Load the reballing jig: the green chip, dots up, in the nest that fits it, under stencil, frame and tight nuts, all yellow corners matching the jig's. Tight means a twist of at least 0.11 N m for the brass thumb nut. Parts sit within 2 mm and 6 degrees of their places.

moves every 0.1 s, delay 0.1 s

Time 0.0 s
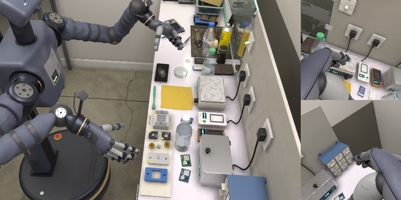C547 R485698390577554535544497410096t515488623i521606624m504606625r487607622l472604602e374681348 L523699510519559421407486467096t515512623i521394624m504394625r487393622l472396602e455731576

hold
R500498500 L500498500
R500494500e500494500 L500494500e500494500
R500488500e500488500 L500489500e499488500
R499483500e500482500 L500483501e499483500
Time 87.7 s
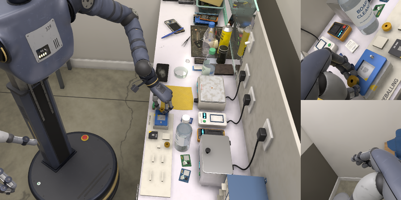C547 R430650339583554488488497401096t515488623i521606624m504606625r487607622l472604602e314633364 L516760475500600501419500559016t516468624i523438625m506437625r490460559l479460554e476697564

L500500501499540501500
L500500500499536501500
L500500500499533500500t500483494r499499499l500499498e523472494
L500500501499529500500e522475491
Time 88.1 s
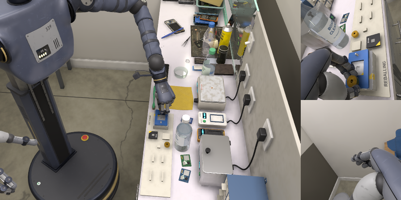C547 R430650339583554488488497401096t515488623i521606624m504606625r487607622l472604602e314633364 L516760475500600501465499594016t515468624i523438625m506437625r490459557l478459552e487681568

L501500501500528500500
L501500501500529500500r500498499
L501500500500532501500
L501500500500535501500
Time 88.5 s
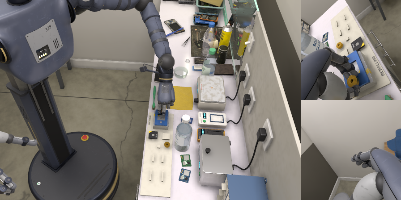C547 R430650339583554488488497401096t515488623i521606624m504606625r487607622l472604602e314633364 L516760475501600500508500600016t515468624i523438625m506436625r490457556l478458551e494675564

L501500500500539500500
L501500499500546500500e513511469
L500500499500553500500
L500500499500557500500
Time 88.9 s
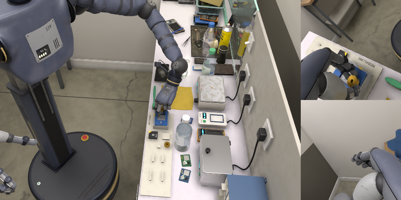C547 R430650339583554488488497401096t515488623i521606624m504606625r487607622l472604602e314633364 L517760475500600500565500576016t515468624i523438625m506437625r490457556l478458551e498679555

L500500499501558500500
L500500499501558500500e514503450
L500500499501558500500
L499500499501558500500
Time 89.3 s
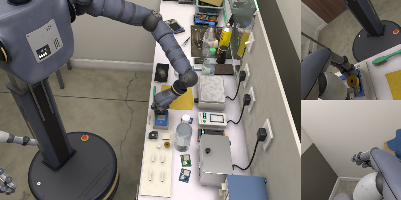C547 R430650339583554488487497401096t515488623i521606624m504606625r487607622l472604602e314633364 L517761475500600499600500502016t515468624i523438625m506437625r490457556l478458551e504682536

L499500499501556500500e506496466
L499500499501546500500
L499499499501533499500
L499499499501518499500
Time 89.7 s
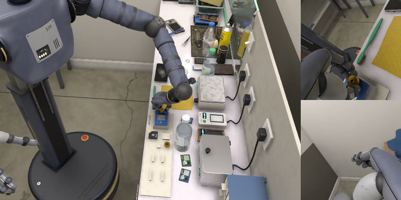C547 R430650339583554488488497401096t515488623i521606624m504606625r487607622l472604602e314633364 L517761475499600499575500434016t516469624i523438625m506437625r490457556l478458551e507681522

hold
L499500500
hold
Lt499482494
hold
Lt499491498i500503499m500505499
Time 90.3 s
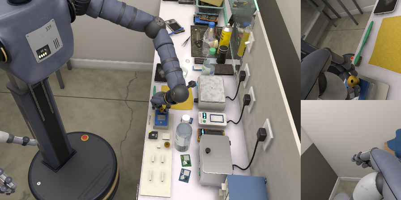C547 R430650339583554488488497401096t515488623i521606624m504606625r487607622l472604602e314633364 L517761475500600500568500427016t516469624i523438625m506437625r490457556l478458551e507681520

L499500500500498500500t501500500i500500501m500501500
L499500500500492500500t500501500i500498500m500499500
L500500500500483500500t500502500i500497500m500497500
L500500500500470500500t500502499i500497499
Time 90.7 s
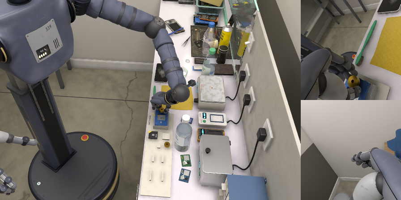C547 R430650339583554488488497401096t515488623i521606624m504606625r487607622l472604602e314633364 L517760475500600500574500433020t516471624i524437625m506436625r490457556l478458551e507681520

L500500501500455500500
L501500501500446500500t500501500e495502532
L501500501499443500500
L500499501499442500500i500499500
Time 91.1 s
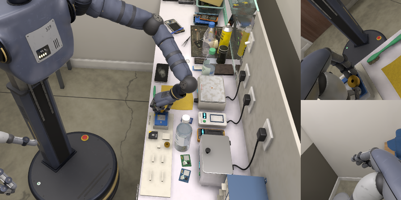C547 R430650339583554488488497401096t515488623i521606624m504606625r487607622l472604602e314633364 L517761475500600500600500495024t516473624i524434625m506434625r490457556l478458551e505683529

L499499501500441500500m500499500r500501502l500501501e487495550
L500500501500441500500t500501500i500499501r500502506l501502505
L500500501499441499500i500499501r500502504l500502504
L499499501499447499500r500503504
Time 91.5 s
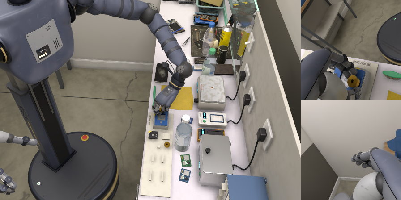C547 R430650339583554488488497401096t515488623i521606624m504606625r487607622l472604602e314633364 L517761475500600501568499573025t516473624i524433625m506433625r490458560l478460554e500681548

L499498500499457500500r500502504l501502503e490485529
L500500500499463500500
L500501500500466499500
L498500500500469499500r500499502l500500501
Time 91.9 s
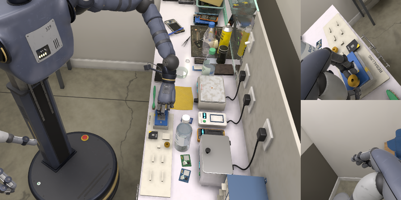C547 R430650339583554488488497401096t515488623i521606624m504606625r487607622l472604602e314633364 L517761475500600501511499599026t515474624i524433626m506433625r490461564l479462557e495676562

L498499499499471500500e488505512
L498499499499472500500l500499501e482517511
L499500499500471500500e477525510
L500500499500466500500l500499501e471534507
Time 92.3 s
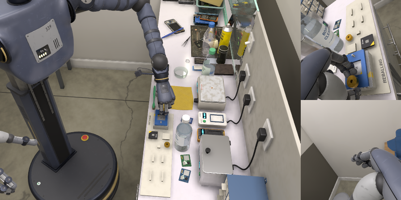C547 R430650339583554488488497401096t515488623i521606624m504606625r487607622l472604602e314633364 L516760475500600500469500595026t515474624i524433626m506433625r490460565l479462558e490677567

L501501500500462500500
L501500501500458499500l500500501
L501500500501451499500
L501500500501444499500
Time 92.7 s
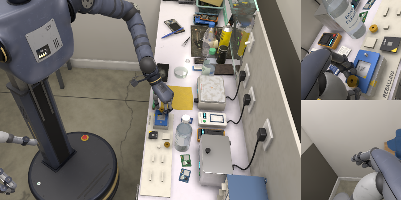C547 R430650339583554488488497401096t515488623i521606624m504606625r487607622l472604602e314633364 L516760475499600499422500562026t516474624i524433626m506433625r490460566l478461559e478692568

L500500499501441500500
L500500499501441500500
L500501499501441500500e480540437
L499500498501444500500
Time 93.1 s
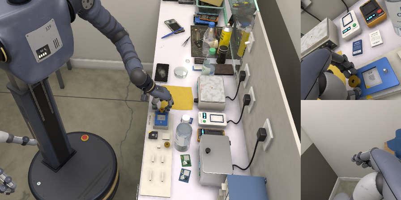C547 R430650339583554488487497401096t515488623i521606624m504606625r487607622l472604602e314633364 L517760475500600499402500480026t516474624i524433626m506433625r490460566l478461560e465713551

L498500498502456501500
L498500498502469501500
L499500499501484500500
hold
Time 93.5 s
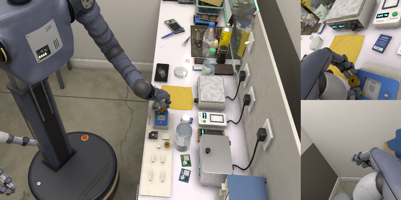C547 R430650339583554488488497401096t515488623i521606624m504606625r487607622l472604602e314633364 L516760475500600500429500429026t516474624i524433626m506433625r490460566l478461560e460723529

hold
hold
L500500499t499496501i500506500m500505500
L500500499500502501500
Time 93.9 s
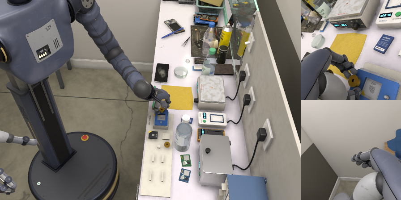C547 R430650339583554488488497401096t515488623i521606624m504606625r487607622l472604602e314633364 L516760475500600500430500428026t515474624i524433626m506433625r490460566l478461560e460723527

L500500500500505501500t500496500i500505500m500505500
L500500500500508500500m500501499
L499500500500516500500t501492497i499505498m500503498r500500499l500500499e505495519
L500500500500525500500t501486495i499508497m500506497r500500497l501500497
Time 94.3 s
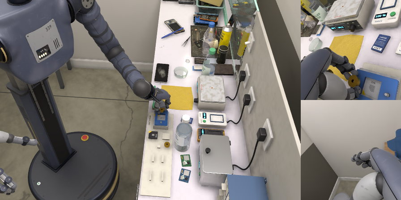C547 R430650339583554488488497401096t515488623i521606624m504606625r487607622l472604602e314633364 L516760475500600500424500435019t515471625i524437626m506436625r490460566l478461559e461722529

L500500500500539500500t500487496
L500500501499551500500r500500497l501499497e515473557
L500499501499556500500i498507498m499506498r500500497l501499497
L500499500499557500500t501485496i498508498m499507498
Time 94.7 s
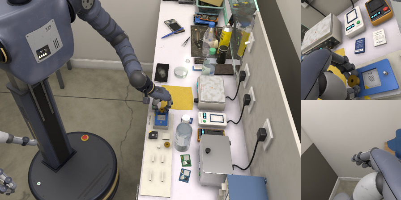C547 R430650339583554488488497401096t515488623i521606624m504606625r487607622l472604602e314633364 L516761475500600500400500493017t515469624i524438625m507437625r490460562l479461556e465716547

L500500500499558500500t501483495i498509497m499508497r500500497l500500498e530448546
L500500500499557500500t501482494m500508497l500500498
L500500501499549501500r500499497l500500498
L500500501499541501500l500499498
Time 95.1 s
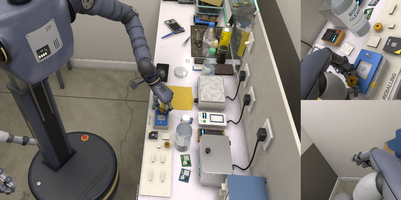C547 R430650339583554488488497401096t515488623i521606624m504606625r487607622l472604602e314634364 L516761475500600501428500569016t515469624i524438625m506437625r490460559l479460553e477695566

L500500500499537501500
L500499500499534500500r499499499l500499499e526469495
L501499500499530500500e524473491
L501500501500528500500
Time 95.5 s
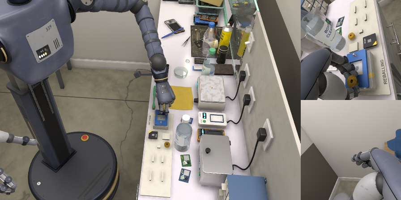C547 R430650339583554488488497401096t515488623i521606624m504606625r487607622l472604602e314634364 L516761475500600500473500596016t514468624i524439625m506437625r490459557l479459551e488681568

L501500501500529500500t502485496i499507498r500499499l500499500
L501500500500533500500t502484495i499509497
L501500500500536501500t501483494m500509496r500498499
L500500500500539501500i498509497e511509478
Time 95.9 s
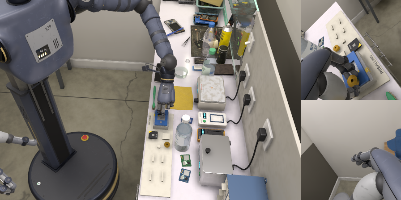C547 R430650339583554488488497401096t515488623i521606624m504606625r487607622l472604602e314633364 L517761475501600500518499598016t515468624i524438625m506437625r490458556l478458551e493677563

L500500500500546500500t501484495
L500500499500553500500t501487496i498508498m499507498
L500500499500557500500t501484495i498509497m499508497
L500500499500558500500t501483494e516506450
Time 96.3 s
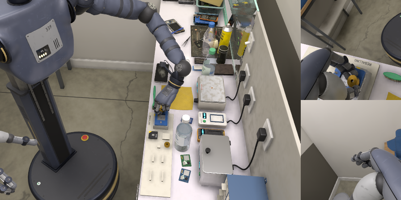C547 R430650339583554488488497401096t515488623i521606624m504606625r487607622l472604602e314634364 L517761475500600500578500563016t515469624i524438625m506437625r490457556l478458551e498682551

L500500499501558500500
L500500499501558500500
L500500499501558500500t500483494m500508497
L499499499501556499500e507495467
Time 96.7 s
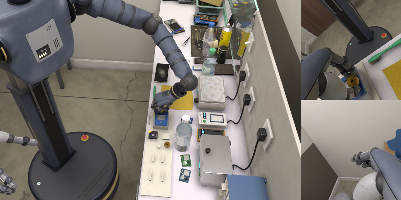C547 R430650339583554488488497401096t515488623i521606624m504606625r487607622l472604602e314633364 L517761475500600499598500482016t515469624i523438625m506437625r490457556l478458551e504684531

L499499499501547499500
L499500499501534500500
L499499499501519500500
hold
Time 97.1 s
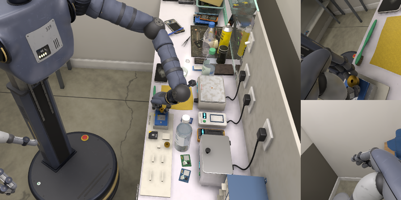C547 R430650339583554488488497401096t515488623i521606624m504606625r487607622l472604602e314633364 L517761475499600500570501429016t515469624i523438625m506437625r490457556l478458551e506682521

L499500500
L499500500500500499500
Lt499488497i499506498m500505498
Lt499491498i500505499m500504499
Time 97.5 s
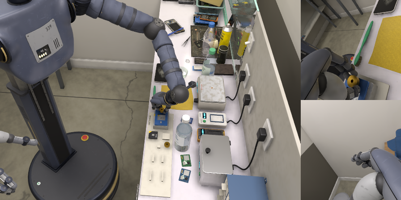C547 R430650339583554488488497401096t515488623i521606624m504606625r487607622l472604602e314633364 L517761475500600500568500427016t515469624i523438625m506437625r490457556l478458551e507682520

L500499500500498500500t500496499i500502499m500502499
L500500500500496500500t500500499i500499500m500499500
L500500500500489500500t500501500i499498500m500498500
L500500500499479500500t500503500i499497500m500497500
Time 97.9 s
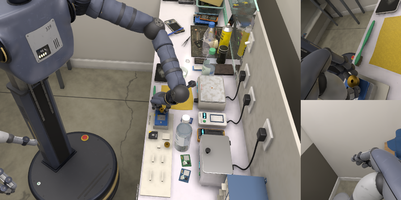C547 R430650339583554488488497401096t515488623i521606624m504606625r487607622l472604602e314633364 L517761475500600500572500430019t515471624i524437625m506436625r490457556l478458551e506682520

L500500500499464500500
L500500501500451500500i500498500e497502525
L500500502500444500500
L500500501500442500500i500498500r500501502l500501501
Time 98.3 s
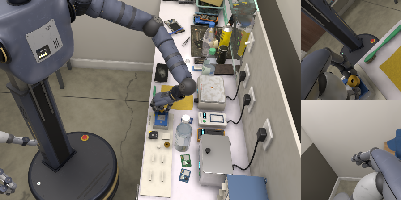C547 R430650339583554488488497401096t515488623i521606624m504606625r487607622l472604602e314633364 L517761475500600500598500482024t515473624i523434625m506433625r490457556l478458551e505683527

L500500501500441500500m500499500r500502506l501502505
L500499501499441500500t500501500r500501504l500501503e486494550
L500499501499442500500r500503504l501501505
L499499500499443499500i501500500r500502504l501501504
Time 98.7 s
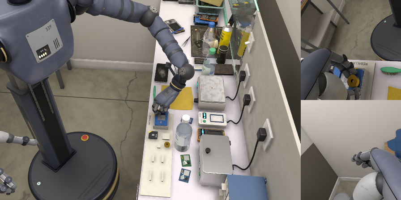C547 R430650339583554488488497401096t515488623i521606624m504606625r487607622l472604602e314633364 L517761475500600501577500564026t515473624i523432625m506432625r490458560l478460555e500683545

L499500500499450499500
L499499500499459500500r500500502l500500502
L499500500499464500500r500500502l500500501
L499501500500466499500
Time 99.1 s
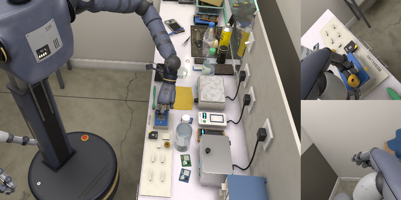C547 R430650339583554488488497401096t515488623i521606624m504606625r487607622l472604602e314633364 L517761475500600501518499598027t515474624i524432625m506432625r490460564l479461559e494678561

L498500499500469500500
L498499499499470500500r500499501e485510511
L499499499499470500500e477523511
L499501500500467500500e469535508
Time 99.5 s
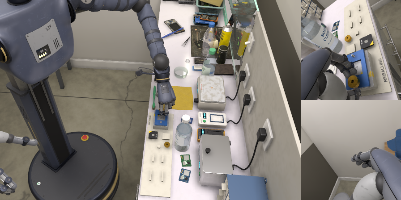C547 R430650339583554488488497401096t515488623i521606624m504606625r487607622l472604602e314633364 L516761475500600500472500596027t515474624i524432625m506432625r490460566l479461559e490678566

L500501500500462500500
L501500501501457499500
L501500500501451499500
L501500500501445500500
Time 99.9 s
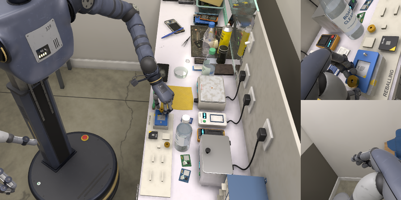C547 R430650339583554488488497401096t515488623i521606624m504606625r487607622l472604602e314633364 L516761475500600500424500565027t515474624i524432625m506432625r490460566l479461559e477693568

L500500500501441500500
L500501500501441500500
L500501500501441500500
L499500499502442500500
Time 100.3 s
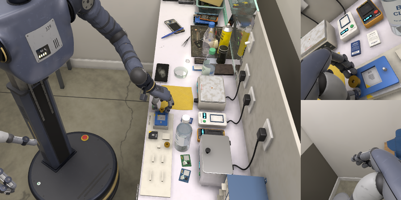C547 R430650339583554488487497401096t515488623i521606624m504606625r487607622l472604602e314633364 L517761475500600498401500485027t515474624i524432625m506432625r490460566l479461559e463714551

L498501498502453501500
L498501498501466501500e497509458
L499500499501481500500
L499500500501493500500
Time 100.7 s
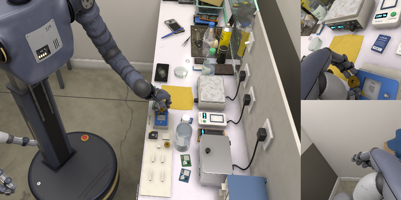C547 R430650338583554488488497401096t515488623i521606624m504606625r487607622l472604602e314633364 L517761475500600499429500430027t515474624i524432625m506432625r490460566l479461559e457724528

L499500500
hold
hold
hold
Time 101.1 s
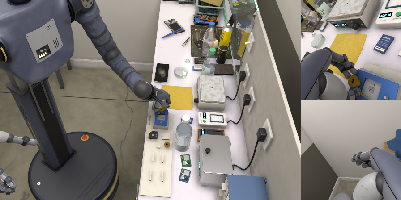C547 R430650339583554488488497401096t515488623i521606624m504606625r487607622l472604602e314633364 L516761475500600500431500428027t515474624i524432625m506432625r490460566l479461559e457724525

L500500500500501500500t500496500i500505500m500505500
L500500500500502500500
L500500501500505500500i500505500m500505500
L500500500500508500500t500497500i500503500m501500500
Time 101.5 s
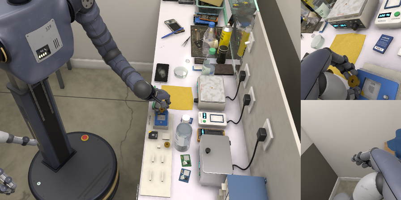C547 R430650339583554488488497401096t515488623i521606624m504606625r487607622l472604602e314633364 L516761475500600500429500430020t515471624i524436625m506436625r490460566l479461559e458724526

L500500500500516500500t501494499i499503499m500503499r500500499
L500500500500525500500t501487496i498506498m500506497r500500497l500500498
L500500501500539500500t502481494i498509497m499510496
L500500501500551500500t501482494r500500497l501500497e516475559
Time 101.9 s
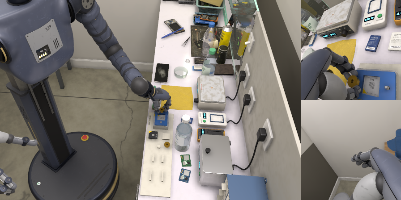C547 R430650339583554488488497401096t515488623i521606624m504606625r487607622l472604602e314633364 L516761474500600500411500454017t516469624i523438625m506437625r490460564l479461558e458722533

L500500501500557500500t501482494i499510497m500510496r500500497
L500500501499558501500r500500497l501499498
L500500501499557501500t500482494r500500497l500500498e532449549
L500500501499556500500
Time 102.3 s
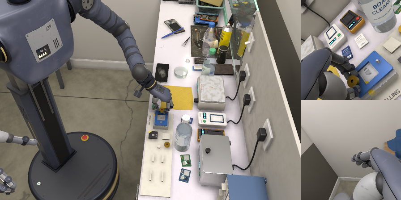C547 R430650339583554488488497401096t515488623i521606624m504606625r487607622l472604602e314633364 L516761475500600501406500535016t516469624i524439625m507437625r490460561l479460555e466709558

L500500501499550500500i498508497r500499497l500500498
L500500501499543501500
L500500501499538501500r500499498l500499498
L500500500499534501500e529468495
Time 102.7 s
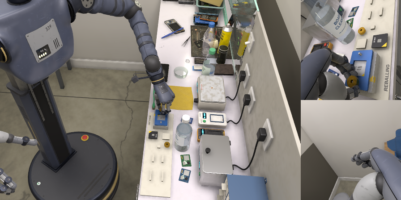C547 R430650339583554488488497401096t515488623i521606624m504606625r487607622l472604602e314633364 L516761475500600501452499588016t515469624i523439625m507437625r490459558l479460553e481689568

L501500501500532500500r499499498e527472491
L501500501500530500500t502482494l500499499
L502500501500531500500
L501500501500534501500
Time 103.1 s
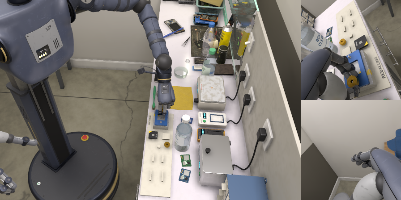C547 R430650339583554488488497401096t515488623i521606624m504606625r487607622l472604602e314633364 L516761475500600501496499600016t515469624i523439625m507437625r490458556l478459551e491678566

L501500500499537501500
L501500500499541500500
L501500500500548500500e514511467
L501500500500555500500
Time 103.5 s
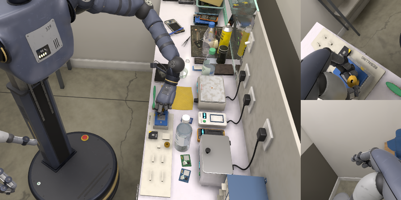C547 R430650339583554488488497401096t515488623i521606624m504606625r487607622l472604602e314633364 L516761475500600500552500586016t515469624i523439625m507437625r490458556l478458551e494681558

L501500499500558500500
L501500499501558500500
L501500499501558500500e515500450
L500500499501558500500
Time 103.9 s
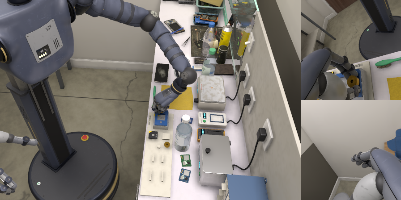C547 R430650339583554488488497401096t515488623i521606624m504606625r487607622l472604602e314633364 L517761475500600499598500518016t515469624i523439625m507437625r490458556l478458551e501685540

L500500499501558499500
L500500499501554499500
L500500499501543499500
L499500499501530500500
